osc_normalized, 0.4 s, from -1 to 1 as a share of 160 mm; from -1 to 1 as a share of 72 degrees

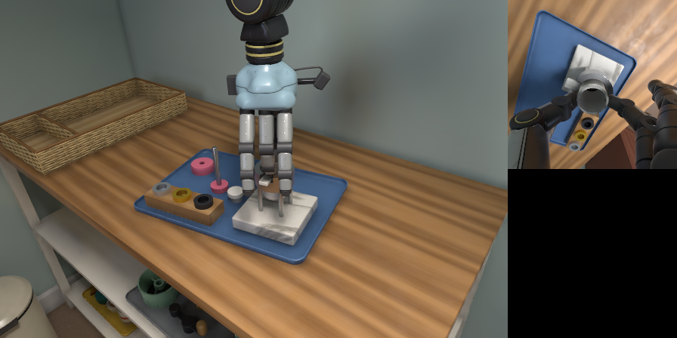R 691 -102 151, -2 1 -100, -59 81 2, 40, tips 0 -32 175, 30 95 176, 0 30 177, -30 94 176. Base. Camera 286 356 504, 60 -61 -53, -74 -67 -6

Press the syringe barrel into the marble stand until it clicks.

[0.000, -0.003, -0.021, 0.000, 0.000, 0.000, 0.65, 0.000, -0.169, 0.063, 0.000, 0.000, 0.000, 0.000, 0.269, 0.126, 0.000, 0.000, 0.000, 0.000, 0.000, 0.000]
